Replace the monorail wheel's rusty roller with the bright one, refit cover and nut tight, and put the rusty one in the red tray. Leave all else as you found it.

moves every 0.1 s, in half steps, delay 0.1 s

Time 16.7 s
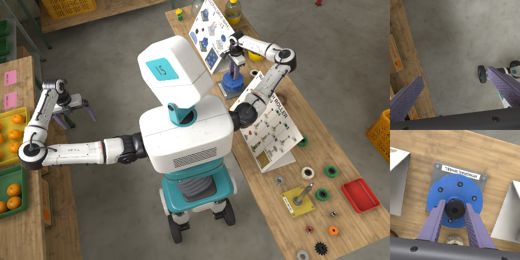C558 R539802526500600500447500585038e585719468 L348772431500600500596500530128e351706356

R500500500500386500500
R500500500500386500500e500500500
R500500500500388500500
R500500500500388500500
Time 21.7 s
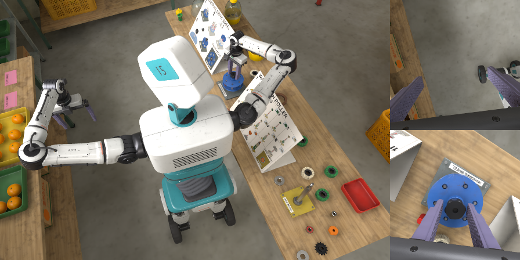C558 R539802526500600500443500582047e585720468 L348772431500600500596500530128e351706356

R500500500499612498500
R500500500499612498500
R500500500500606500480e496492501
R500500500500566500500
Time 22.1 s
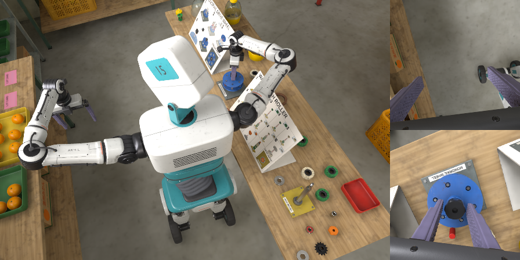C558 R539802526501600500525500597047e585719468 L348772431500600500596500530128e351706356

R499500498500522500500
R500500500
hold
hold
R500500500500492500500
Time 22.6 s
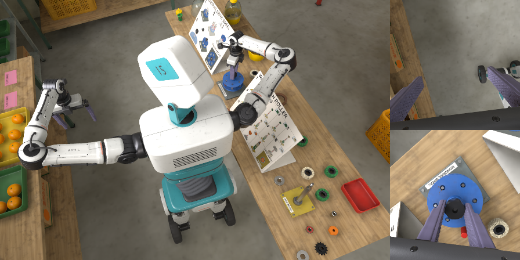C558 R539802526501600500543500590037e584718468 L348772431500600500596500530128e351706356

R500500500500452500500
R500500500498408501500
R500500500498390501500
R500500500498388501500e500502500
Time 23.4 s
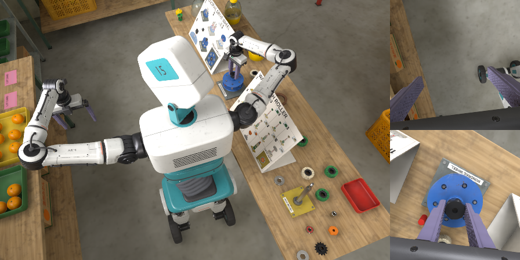C558 R539802526500600501429500571037e585720468 L348772431500600500596500530128e351706356

R500500500500386500500
R500500500500386500500
R500500500500386500500
R502500499500386500500e500500500
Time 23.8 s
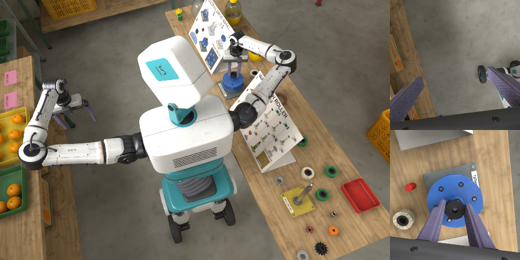C558 R539802526500600500400500503037e586721468 L348772431500600500596500530128e351706356

R502500499500386500500
R502500499500386500500
R502500499500388500500
R502500499500388500500
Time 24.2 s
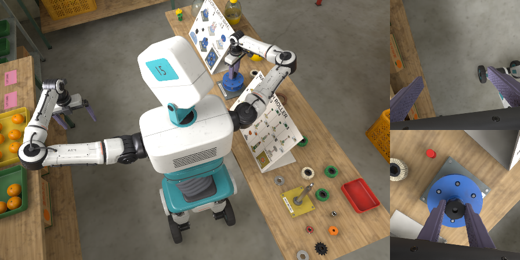C558 R539802526500600500434500425037e586722468 L348772431500600500596500530128e351706356

R502500499500386500500e497498503
R502500499500386500500
R502500499500386500500
R502500499500386500500
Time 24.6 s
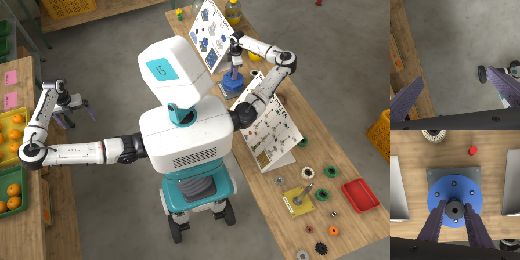C558 R539802526500600500525500403037e586722468 L348772431500600500596500530128e351706356

R502500499500388500500
R502500499500388500500e500498500
R502500499500386500500
R500500500500386500500
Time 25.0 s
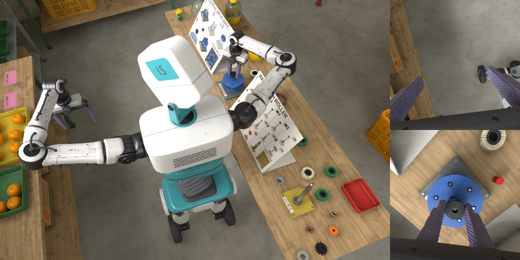C558 R539802526500600500590500456037e586723468 L348772431500600500596500530128e351706356

R500500500500386500500
R500500500500394500510
R500500500500432500500
R500500500500470500500
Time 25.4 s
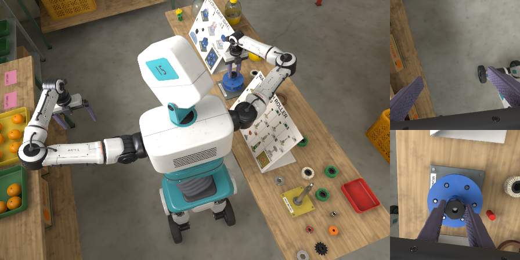C558 R539802526500600500592500539037e586725468 L348772431500600500596500530128e351706356

hold
hold
hold
hold
R500500500500548500500e498494501
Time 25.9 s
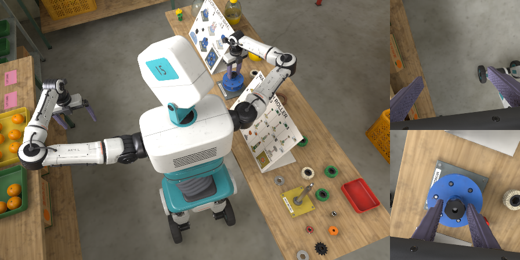C558 R539802526500600500586500551047e586725468 L348772431500600500596500530128e351706356

R500500500500598500500
R500498500500614500500
R500498500500614500500e498494501
R500500500500614500500
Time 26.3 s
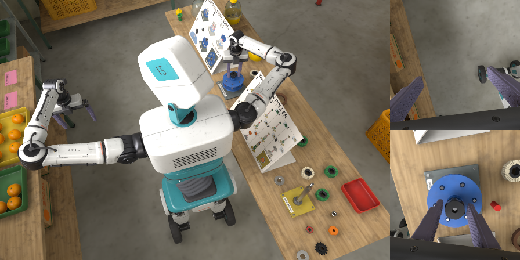C558 R539801526500600500600500495047e586724468 L348772431500600500596500530128e351706356

R498500501500612500500
R500500500500612500500e501494497
R500500500500614500500
R500500500500614500500
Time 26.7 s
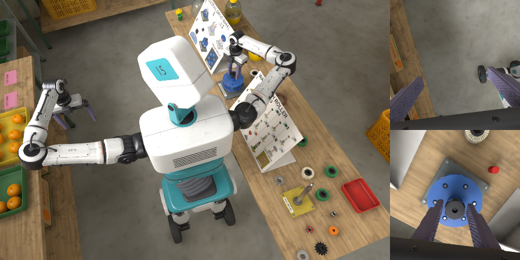C558 R539801526500600499561499420047e586723468 L348772431500600500596500530128e351706356

R500502500500614500500e501494497
R500500500502614499500
R500498500502614499500
R500500500500614500500
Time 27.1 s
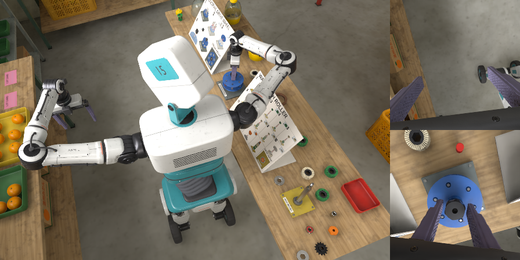C558 R539801526500600500477500403047e586722468 L348772431500600500596500530128e351706356

R500500500500614500500e496490501
R500500500500614500500
R500500500500614500500
R500500500500614500500
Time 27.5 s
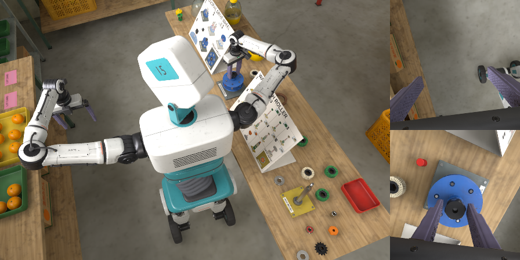C558 R539801526500600500411500455047e585721468 L348772431500600500596500530128e351706356

R500500500502614499500
R500500500502614499500e498492501
R500500500500614500500
R500500500500612500500
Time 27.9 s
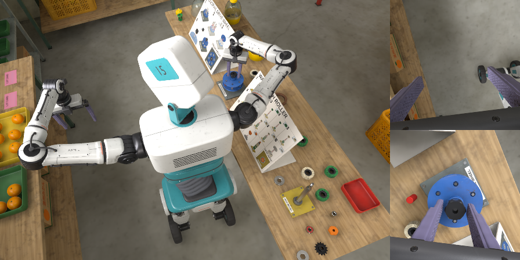C558 R539801526500600500408500540047e585720468 L348772431500600500596500530128e351706356

R500502500500612500500
R500500500500614500500e496492501
R500500500500614500500
R500498500500614500500
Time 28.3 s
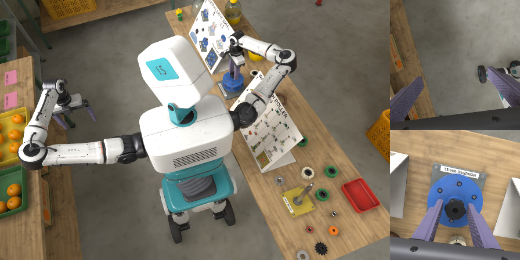C558 R539802526500600500461500592047e585719468 L348772431500600500596500530128e351706356

R500500500500606500479e496492501
R500500500500566500500
hold
hold
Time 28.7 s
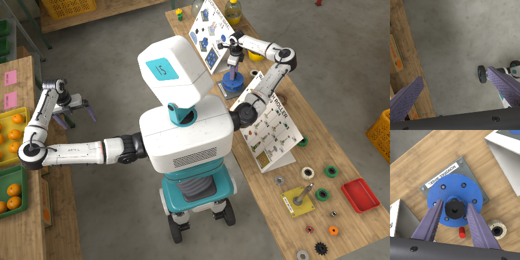C558 R539801526500600500542500591047e585718468 L348772431500600500596500530128e351706356

hold
hold
R500500500500492500500
R500500500500452500500
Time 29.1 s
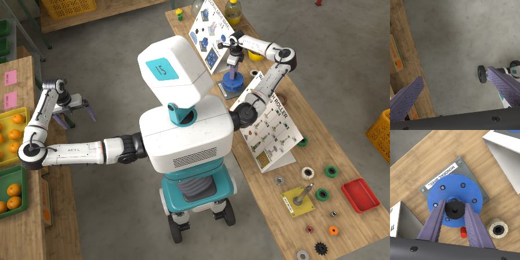C558 R539801526500600500542500591037e585718468 L348772431500600500596500530128e351706356

R500500500500410500500
R500500500500390500500
R500500500500386500500e500502500
R500500500500386500500
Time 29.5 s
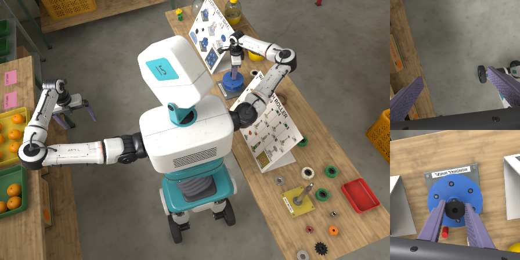C558 R539801526500600500486500599037e585719468 L348772431500600500596500530128e351706356

R500500500500388500500
R500500500500388500500
R500500500500386500500e500500500
R500500500500386500500
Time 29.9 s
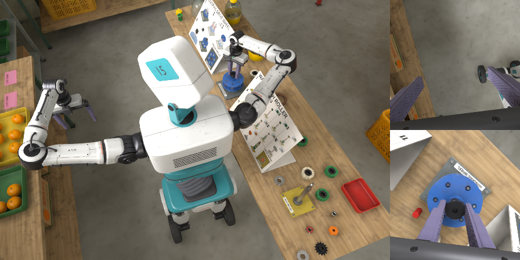C558 R539801526500600500416500554037e585720468 L348772431500600500596500530128e351706356

R500500500500386500500
R500500500500386500500
R500500500500386500500
R500500500500386500500e500500500
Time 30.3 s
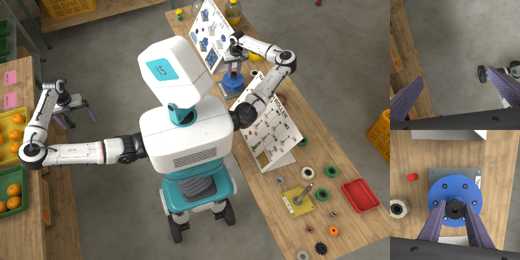C558 R539801526500600500405500469037e586721468 L348772431500600500596500530128e351706356

R500500500500388500500
R500500500500388500500
R502500499500386500500
R502500499500386500500e500500500
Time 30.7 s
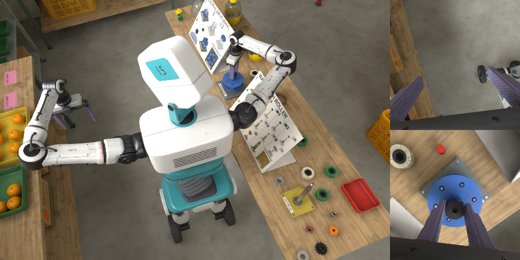C558 R539801526500600500462500408037e586722468 L348772431500600500596500530128e351706356

R500500500500386500500
R500500500500386500500
R500500500500388500500
R502500499500388500500
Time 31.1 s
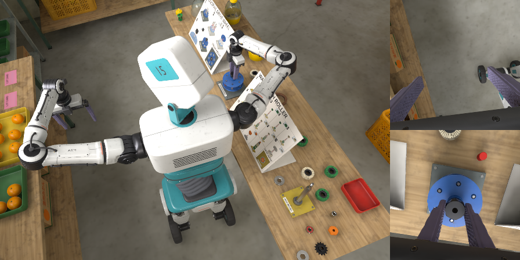C558 R539801526500600500546500411037e586723468 L348772431500600500596500530128e351706356

R502500499500386500500e500498500
R502500499500386500500
R500500500500386500500
R500500500500386500500
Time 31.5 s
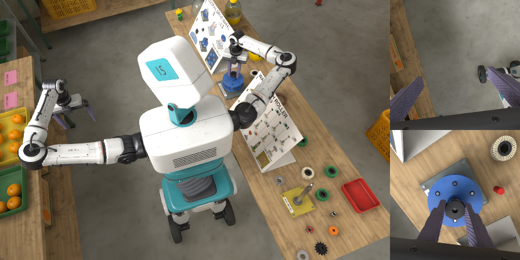C558 R539801526500600500595500468037e586723468 L348772431500600500596500530128e351706356

R500500500500394500510
R502500499500432500500
R502500499500472500500e498492501
R500500500500492500500
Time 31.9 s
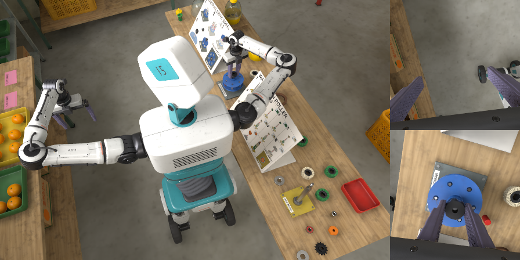C558 R539801526500600500588500548037e586725468 L348772431500600500596500530128e351706356

hold
R500500500
hold
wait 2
R500500500500548500500
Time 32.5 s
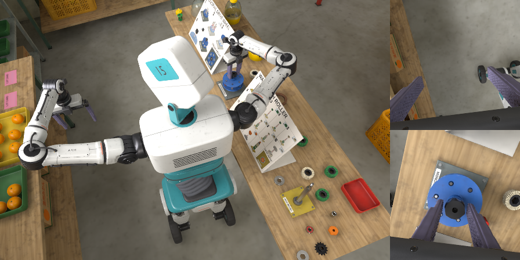C558 R539801526500600500586500551047e586724468 L348772431500600500596500530128e351706356

R500500500500596500500
R500500500500612500500
R500500500500614500500
R500500500498614501500e498494501
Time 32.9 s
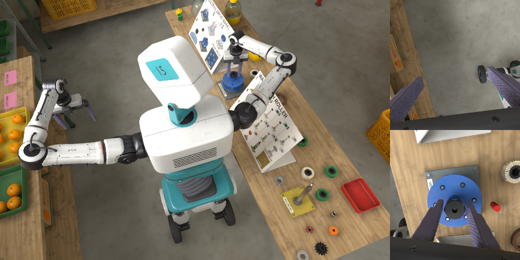C558 R539801526500600500600500496047e586724468 L348772431500600500596500530128e351706356

R500500500498614501500
R500500500500614500500
R498500501502614499500
R500500500500614500500e498492501
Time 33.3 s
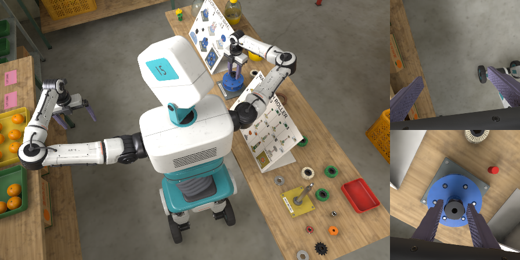C558 R539801525500600499561500421047e586723468 L348772431500600500596500530128e351706356

R500500500500614500500
R500500500500614500500
R500500500500614500500
R500500500500614500500e498494501
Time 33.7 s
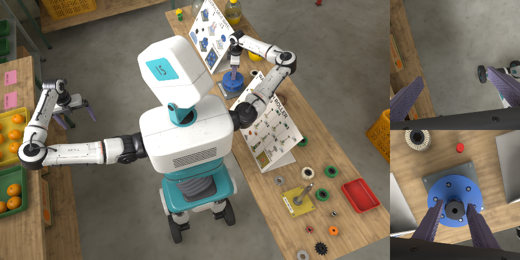C558 R539801526500600500478500402047e586722468 L348772431500600500596500530128e351706356

R500500500500614500500
R500500500500614500500
R500500500500614500500e496490501
R500500500500614500500
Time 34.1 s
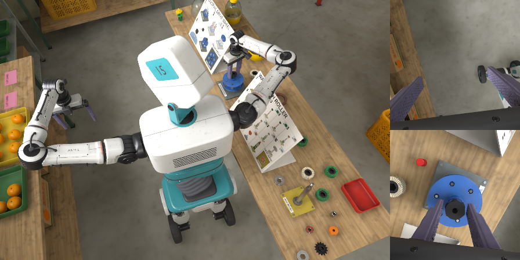C558 R539801526500600500411500455047e586721468 L348772431500600500596500530128e351706356

R500498500501614497500
R502500499499614498500
R500502500500614500500
R500502500500614500500
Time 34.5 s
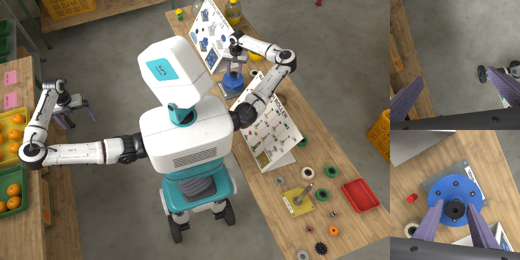C558 R539801526500600500408500539047e585720468 L348772431500600500596500530128e351706356

R500500500500614500500e496490501
R500500500500614500500
R500498500500614500500
R499500498499614498500
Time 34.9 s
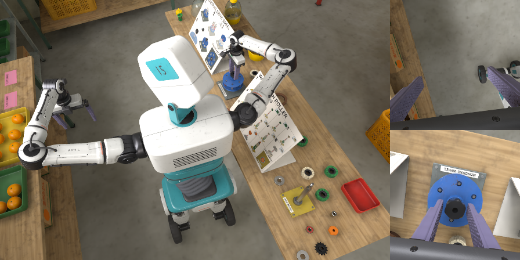C558 R539801526500600500472500596047e585719468 L348772431500600500596500530128e351706356

R500500500499606498480e494490502
R500500500500566500500
hold
R500500500
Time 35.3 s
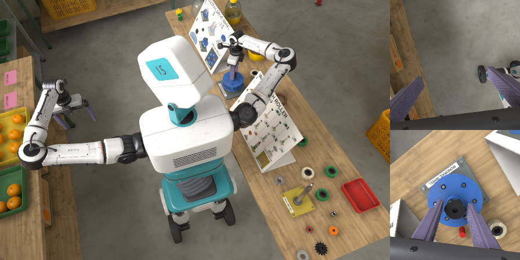C558 R539801526501600500539500592047e584717468 L348772431500600500596500530128e351706356

R500500500500492500500
R500500500500452500500
R500500500500408500500
R500500500500388500500
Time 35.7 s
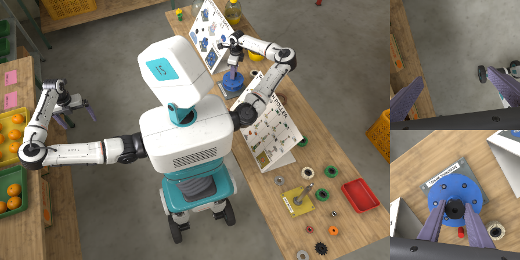C558 R539801526500600500528500596037e585718468 L348772431500600500596500530128e351706356

R500498500500386500500
R500498500500386500500e500500500
R500498500500386500500
R500498500500386500500
